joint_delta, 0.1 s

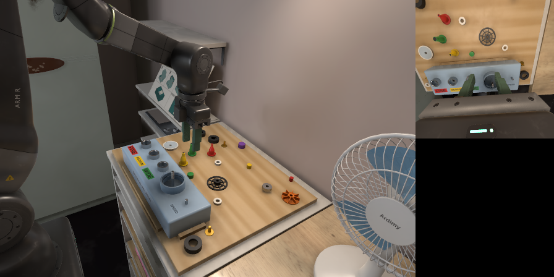R joints -15 26 89 0 65 15, 508 55 1072, -1 0 -100, 0 -100 0, 45. Torso joints 508. Base. Camera 200 -486 1464, 48 71 -52, 85 -53 5

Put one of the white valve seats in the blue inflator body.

R547552510499436454492 B500500500
